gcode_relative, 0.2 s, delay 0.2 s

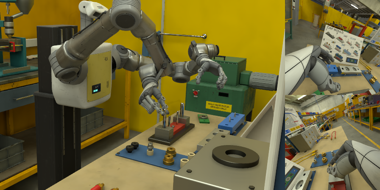R 535 -234 110, 77 -27 -58, -34 -94 -1, 1, tips 16 38 134, 17 60 136, 7 49 67, -11 47 60. L 628 54 181, -1 -82 -58, -100 2 0, 71, tips 12 -7 134, 25 -94 136, 7 -95 135, -11 -95 131. Base. Camera 963 -1408 484, -39 89 -24, 91 41 3

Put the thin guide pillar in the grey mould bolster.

T1 G91 G1 X0.3 Y-0.1 Z-5.1 A0.0 B0.0 C0.0 S0.0
T2 G91 G1 X0.0 Y0.0 Z0.0 A0.0 B0.0 C0.0 S70.8
